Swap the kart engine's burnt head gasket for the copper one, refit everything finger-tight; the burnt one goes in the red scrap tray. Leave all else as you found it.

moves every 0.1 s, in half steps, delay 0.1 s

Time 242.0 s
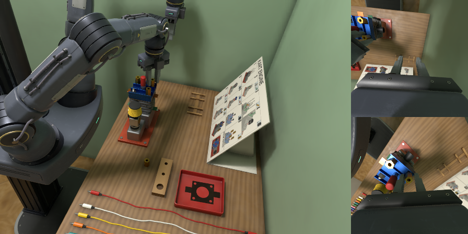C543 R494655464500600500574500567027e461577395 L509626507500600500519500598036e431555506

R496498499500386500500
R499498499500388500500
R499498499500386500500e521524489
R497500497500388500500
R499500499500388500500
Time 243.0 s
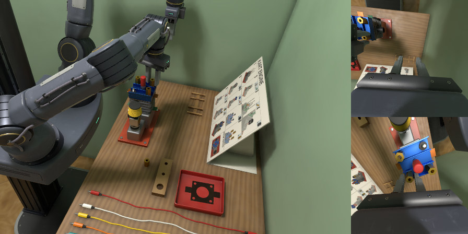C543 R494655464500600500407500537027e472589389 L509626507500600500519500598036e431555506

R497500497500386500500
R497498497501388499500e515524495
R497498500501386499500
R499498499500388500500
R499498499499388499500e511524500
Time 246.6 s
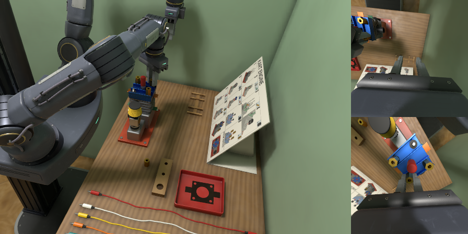C543 R493655463500600500436500577018e470586389 L509626507500600500519500598036e431555506

R501500501501614499500e482478510
R503500500500614500500
R503500500500614500500
R501500499500612497500e482480513
R501500499499614499500
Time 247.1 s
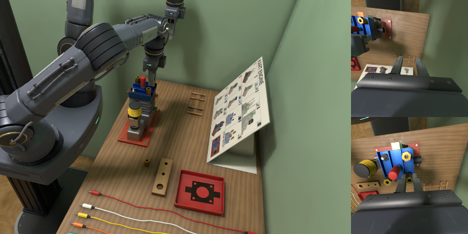C543 R493655464499600500531500595018e465581392 L509626507500600500519500598036e431556506

R501500499499612499500
R501500499499614499500
R501500499499614499500e478482518
R500500497499612499500
R500500497499604499500
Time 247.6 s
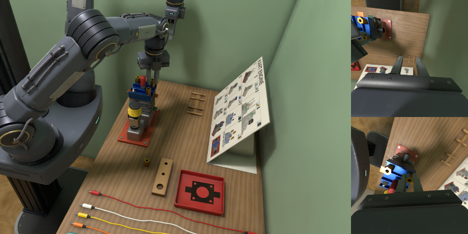C543 R493655464500600500597500524018e460576396 L509626507500600500519500598036e431555506

R500500497499568499500
hold
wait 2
R500500497499500499514
R500500497499500499509
hold
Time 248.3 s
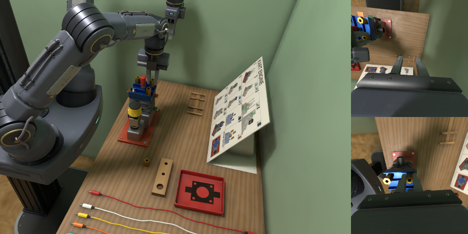C543 R493655464500600501599500484018e456573398 L509626507500600500519500598036e431555506

hold
hold
hold
R497498497500476500500
R497498497500430500500e519514485
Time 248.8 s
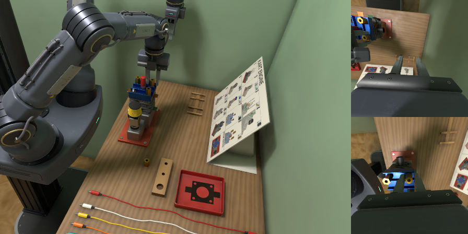C543 R494655464500600500599500485027e456573399 L509626507500600500519500598036e431555506

R497498497500396500500
R497498497500386500500
R497498500500382500500e526522484
R497500500500382500500
R499500499500384500500
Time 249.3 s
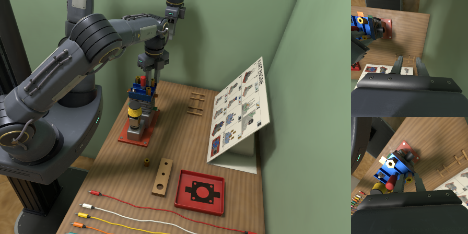C543 R494655464500600500571500571027e461577395 L509626507500600500519500598036e431555506

R497500497500382500500
R496498499500382500500e524526487
R497498500500384500500
R499500499500382500500
R499498499500384500500e521526489
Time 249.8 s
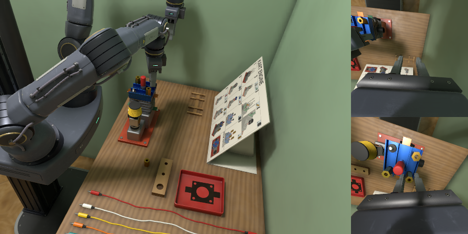C543 R494655464500600500474500596027e467583391 L509626507500600500519500598036e431555506

R497498497500384500500
R497500497500384500500
R496500499499386499500e518526495
R497498500499384499500
R499498499500384500500
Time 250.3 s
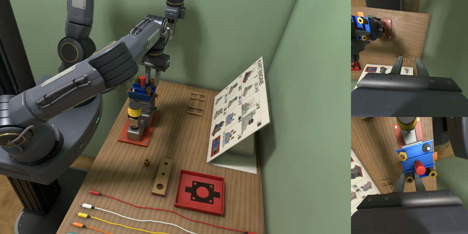C543 R494655464500600500404500527027e472589389 L509626507500600500519500598036e431555506

R499498499500382500500e517528494
R497498497500382500500
R496500499500382500500
R499500499500410500500
R499500499500452500500
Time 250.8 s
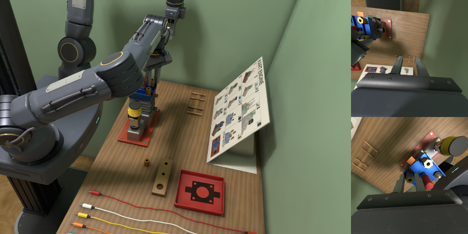C543 R494655464500600500428500430027e476595387 L509626507500600500519500598036e431555506

hold
hold
hold
R496498499501500499474
hold
R499498499500500500500
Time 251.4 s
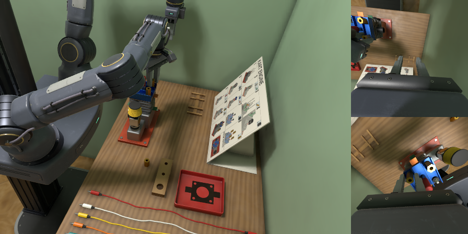C543 R494655464500600500437500422027e476596387 L509626507500600500519500598036e431555506

R499498499
hold
hold
R500498500500524500500e500502500
R500498500500566500500
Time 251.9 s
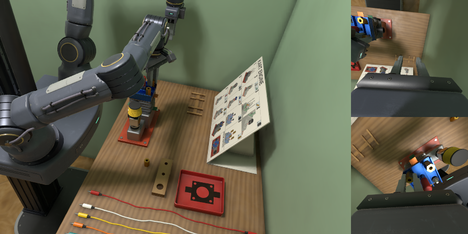C543 R493655464500600500436500423018e476596387 L509626507500600500519500598036e431555506

R500498500500596500500
R500498500500608500500e490482505
R500498500500610500500
R500498500500610500500
R500498500500610500500e486480506
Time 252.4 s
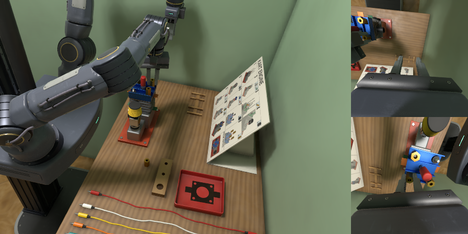C543 R493655464500600500400500498018e474592388 L509626507500600500519500598036e431555506

R500498500500612500500
R500498500500610500500
R500498500500612500500e483478509
R500498500500612500500
R500498500500610500500
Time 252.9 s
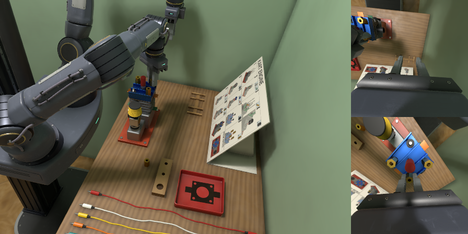C543 R493655464500600500443500582018e470586390 L509626507500600500519500598036e431555506

R500498500500608500500e485482510
R500498500500608500500
R500498500500608500500
R500498500500612500500e481480515
R500498500500590500500
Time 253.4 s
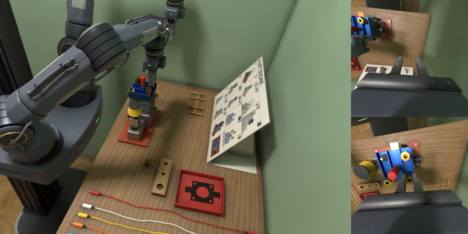C543 R493655464500600500534500594018e465581392 L509626507500600500519500598036e431555506

R500498500500546500500
hold
hold
R500498500501504499515
R500498500501504499513
hold
